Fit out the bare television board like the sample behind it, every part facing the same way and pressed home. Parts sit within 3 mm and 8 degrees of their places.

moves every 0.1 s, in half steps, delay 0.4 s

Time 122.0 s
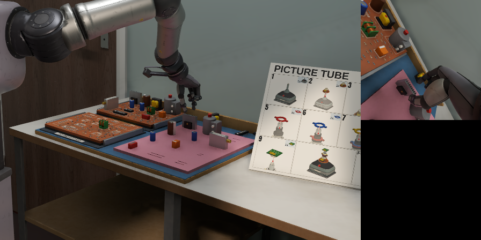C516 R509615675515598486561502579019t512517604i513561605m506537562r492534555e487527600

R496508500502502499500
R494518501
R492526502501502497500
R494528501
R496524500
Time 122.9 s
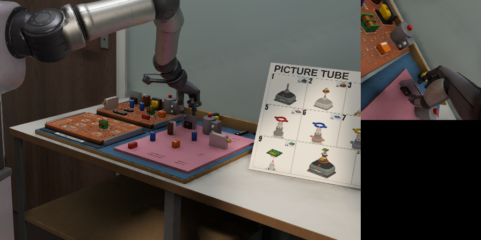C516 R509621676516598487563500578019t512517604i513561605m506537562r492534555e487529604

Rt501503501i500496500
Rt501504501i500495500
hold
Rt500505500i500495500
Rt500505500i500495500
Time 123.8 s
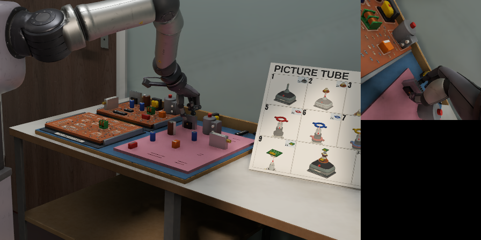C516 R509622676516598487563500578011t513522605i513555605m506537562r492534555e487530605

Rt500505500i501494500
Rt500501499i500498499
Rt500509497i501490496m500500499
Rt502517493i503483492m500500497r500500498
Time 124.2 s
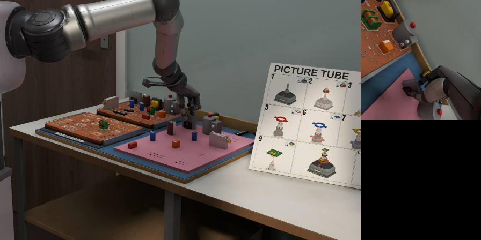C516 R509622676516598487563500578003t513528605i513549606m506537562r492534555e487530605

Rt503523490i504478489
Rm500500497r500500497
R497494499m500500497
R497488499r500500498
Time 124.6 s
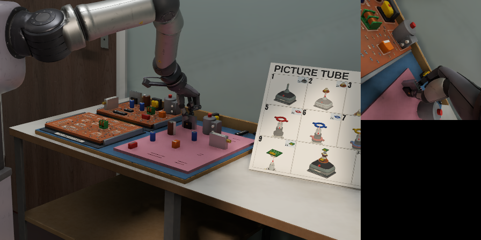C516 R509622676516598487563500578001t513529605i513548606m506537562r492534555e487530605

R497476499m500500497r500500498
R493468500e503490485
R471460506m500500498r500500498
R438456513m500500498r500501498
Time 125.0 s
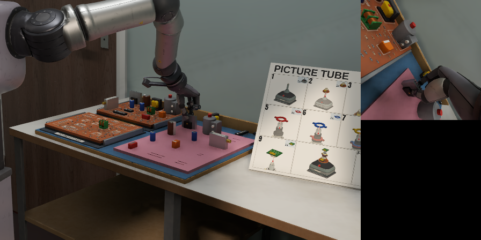C516 R509622676516598487563500578000t513530604i514547605m506537557r492534552e487530605

R399462522
R368470529
R353482531m500501499r500501498e463478559
R349488531e456484568
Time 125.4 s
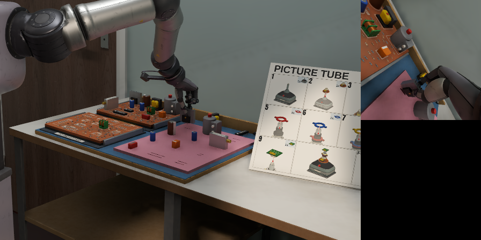C516 R506617676516598487563500578000t512531604i514547605m506537555r492534550e487528603

R349494531
R349498531
R347500532
R347504532
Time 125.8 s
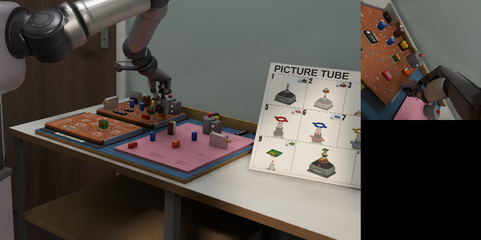C516 R483612681516598487563500578000t512531604i514547605m506537553r491535548e482523610

R351510530
R358516528e418524569
R388520522e434528553
R423520515
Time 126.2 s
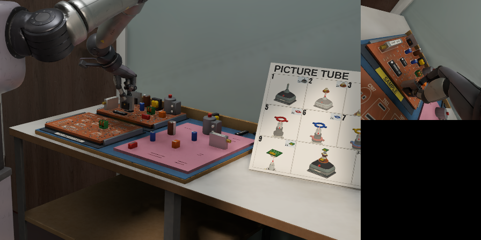C516 R460611687516598487563500578000t512531604i514547605m506538553r491535547e471521624

R460516507t504521491r500501500
R483512503
hold
R497502499
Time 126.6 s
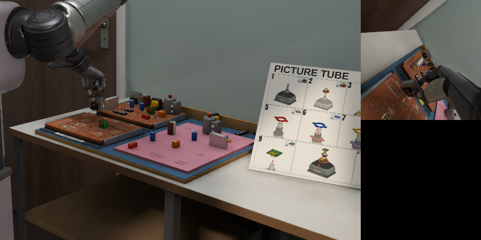C516 R435614692516598487563500578000t512531604i514547605m506538553r491535547e456524637

R497500499500498500500
hold
R499498498
hold
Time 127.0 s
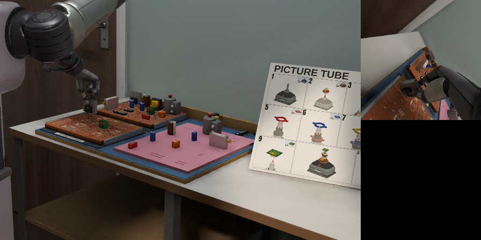C516 R430617693516598487563500578000t512531604i514547605m506538553r491536547e452527640

R499498498502504499500
R497502499503510498500t505521491
R497504499503512498500
R497504499503512498500
R499504498
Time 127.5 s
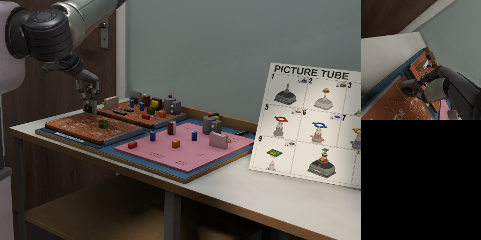C516 R429617693516598487562500578000t512531604i514547605m506538553r491536547e452527640

R499506498
R499508498500502500500
R497510499
hold
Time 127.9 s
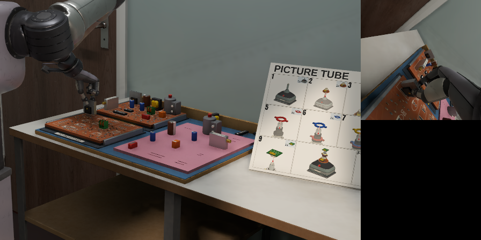C516 R429618693516598488567498574000t513531604i514547605m506538553r491536547e451528641

hold
hold
R497504499t504531484i506470482
R497510499t505536478i507465475
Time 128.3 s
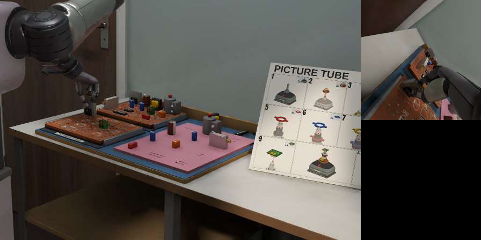C516 R429619693516598488568498573000t513531604i514547605m506538553r491536547e450529642

R497514499t506537477i508464474
R499520498
R501524497
R502526499
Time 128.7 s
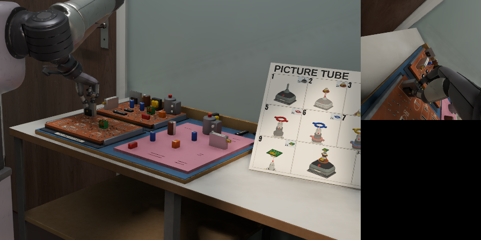C516 R429620693516598488568498573000t512531604i514547605m506538553r491536547e450529642

R502528499
R502530499
R502532499
R502534499
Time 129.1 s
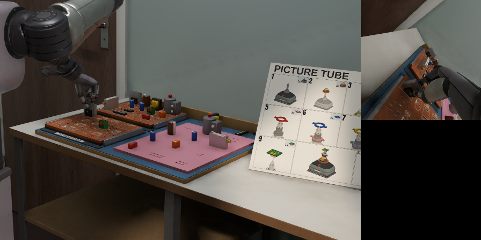C516 R429620693516598488568497573000t511532603i513547605m506538553r491536547e450530642

R503534498
R503534498
hold
hold
R503520498t504519492i504478490
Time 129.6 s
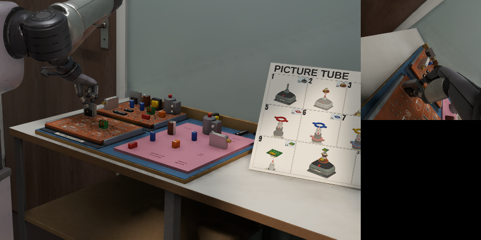C516 R429621693516598489569497573000t510533603i513548605m506538553r491536547e449530643

R503508498t501500500i500499500
R503502498t500498500i500501500
R503494498t500498500i500503500
R513462495501504502500t500497500i500503500
R530432492504510502500t500492500i499508499m500500502r500499502
R570426482509526507500t502490501m500500503r500499504
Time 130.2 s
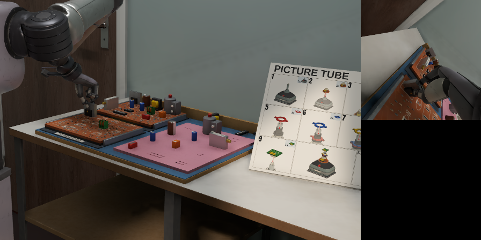C516 R429621693516598488568498573000t510532603i513550606m506538553r491536547e450530642

R612442473512540512500t503492501m500499505r500499504
R640466466515552514500t502496501i500502500m500500503r500499505
R653482464517556513500m500499506r500499504
R653492461520558511500r500499504
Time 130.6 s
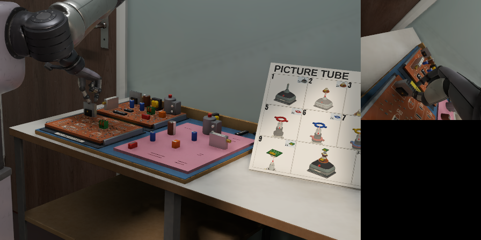C516 R432614692514598488571498570008t510526603i513555605m506538554r492536548e452526640

R652496462521558508500t501501500e578516424
R652500462522558506500e569520427
R652504462521558504500
R652508462523556503500
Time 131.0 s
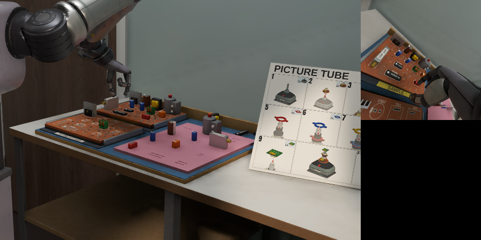C516 R457608687503600495590499544015t512520604i513559605m506537560r492534553e467521628

R649510461523556500500
R649512461524556497500
R650514463523558496500
R648520464522558494500
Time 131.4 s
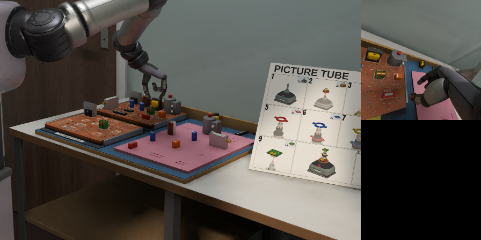C516 R485608680499600509600500509014t513521604i513559605m506536562r492534555e480524614

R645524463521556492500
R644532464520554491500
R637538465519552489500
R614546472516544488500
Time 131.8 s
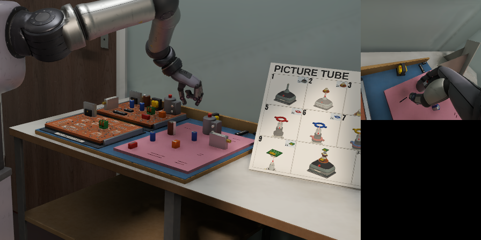C516 R513610674506597523596501473014t513521604i513558605m506536562r492534555e486529605

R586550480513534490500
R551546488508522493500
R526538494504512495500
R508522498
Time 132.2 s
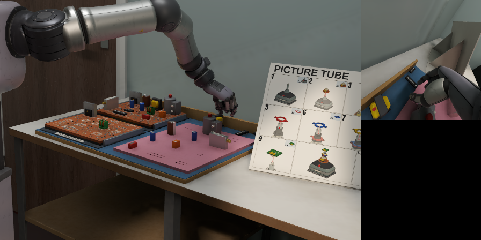C516 R540617667520593530582501443014t513521604i513558605m506536562r492534555e488536606

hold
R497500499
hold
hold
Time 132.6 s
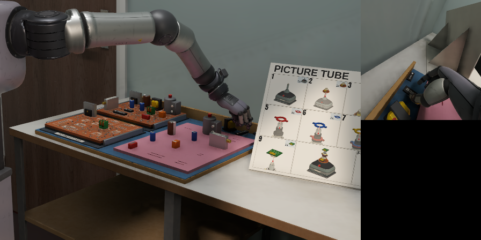C516 R549625665527591531574501433014t513521604i513558605m506536562r492534555e486546612

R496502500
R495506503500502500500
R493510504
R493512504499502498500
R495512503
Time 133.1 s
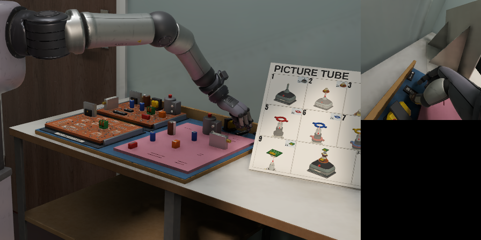C516 R550626665528591531574501432014t513521604i513558605m506536562r492534555e486547613

R496512500
R497510499
hold
hold
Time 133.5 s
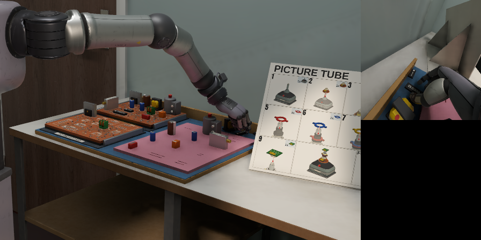C516 R549628666528591531573501432014t513521604i513558605m506536562r492534555e485548614

R497498499
hold
hold
hold
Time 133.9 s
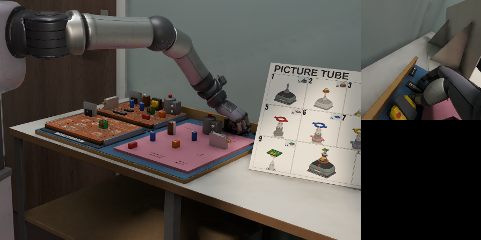C516 R549630666529591531573500432014t513521604i513558605m506536562r492534555e484550615

Rt500504500i500497500
Rt500505500i500496500
hold
Rt500504500i500496500
Rt500504500i500496500
Rt500504500i500496500
Rt500504500i501496500
Rt500502499i500498499
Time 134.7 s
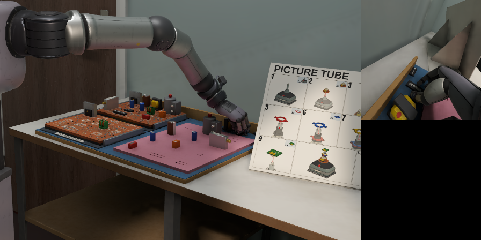C516 R549630666529591531573500432008t513525604i513555605m506536562r492534555e484550615

Rt500506498i501494498m500500499r500500498
Rt500508497i501492497m500500497
Rr500500497
R497490499t501508498m500500497
R497478499m500500497r500500498
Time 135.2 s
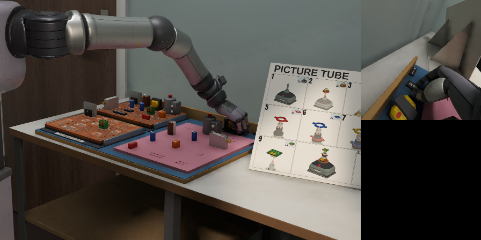C516 R549630666529591531573500432005t513528605i513552605m506536562r492534555e484550615

R495446499500502500500r500500498
R487416498500504500500
R454396497500514500500m500500497r500500498
R414398495500528500500
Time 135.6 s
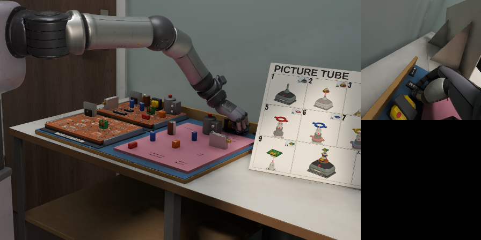C516 R549629666529591531573500432003t513528604i513552605m506537559r492534552e484550615

R375420492500540500500r500501498e497446488
R352446492500548500500m500501498r500501498e488460507
R340468492498552501500
R334482494498554501500
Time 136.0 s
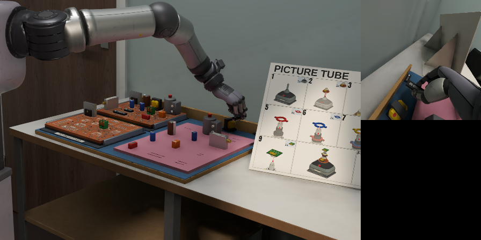C516 R544615666530591529569500428003t513528604i513552605m506537556r492534550e486541611

R331490493498554501500r500501499
R332496490498554501500
R332502490498554501500
R333506492498554501500e454500560
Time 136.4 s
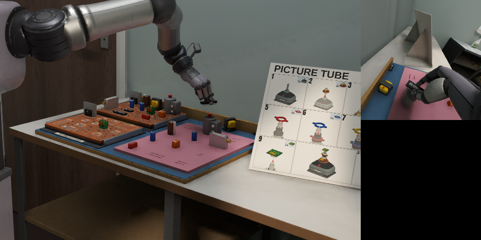C516 R519605665537591520545501411004t513528604i513552605m506538553r492535548e485532611

R333508492498554501500e448500561
R333510492498556501500e447506559
R334516491498556501500
R334520491498556501500
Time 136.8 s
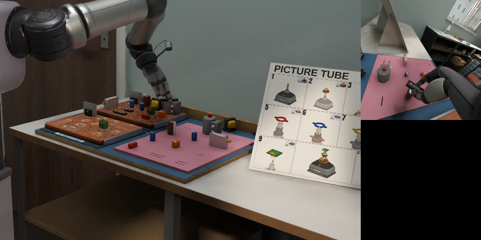C516 R489605663542591507514501401004t513528604i513552605m506538553r492536547e479530620

R334526491499554503500
R335532492501554502500
R342546491501552502500e456546540
R353558491498548501500e457558537
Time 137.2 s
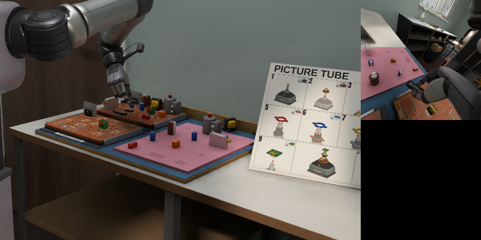C516 R460607661542591492480501402004t513528604i513552605m506538553r492536547e470531630

R388562492498538501500
R426558497499526503500
R461542497
R483526498
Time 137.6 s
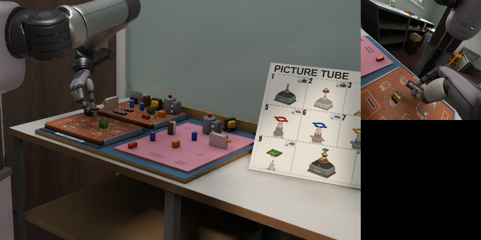C516 R432613660537591480451501413004t513528604i513552605m506538553r492536547e461536638

R495512499
hold
hold
hold
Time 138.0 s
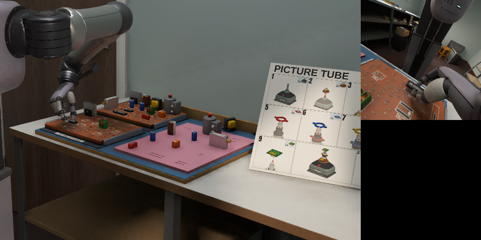C516 R419622659533591474439500421004t513528604i513552605m506538553r492536547e456544642

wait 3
R499500498
hold
hold
R499504498499502498500
R498508501499504498500
R498510501
R498508501
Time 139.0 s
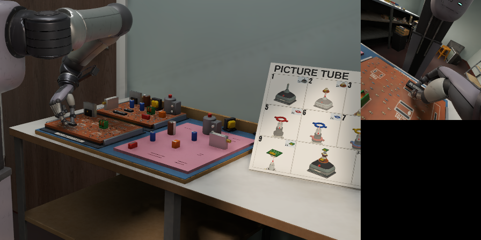C516 R419624659533591474438500421004t513528604i513552605m506538553r492536547e455545642

hold
R499502498
hold
hold
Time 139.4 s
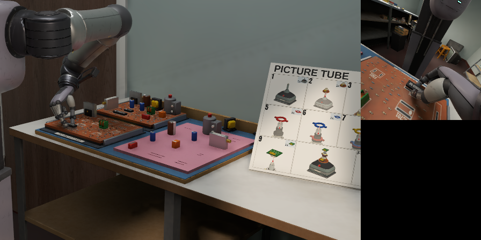C516 R419625659533591473437500422004t513528604i513552605m506538553r492536547e455547643

Rt501504499i501496499
R499500498t499500500i500499500
Rt500498500i500502500
Rt500497500i500503500
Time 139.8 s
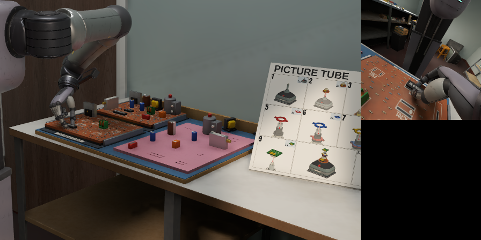C516 R419626659533591473437500422004t513528604i513552605m506538553r492536547e455547643

Rt500496500i500504500
Rt500496500
Rt500495500i500501500
Rt499496500
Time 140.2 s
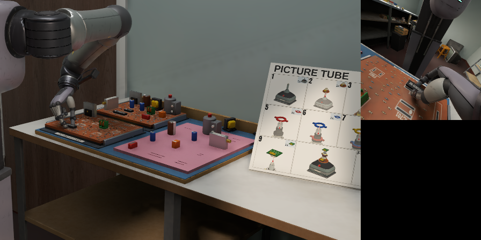C516 R419626659533591473437500422006t513527604i513553605m506538553r492536547e455547643

Rt499497500
Rt499498500
R498498501
R498494501
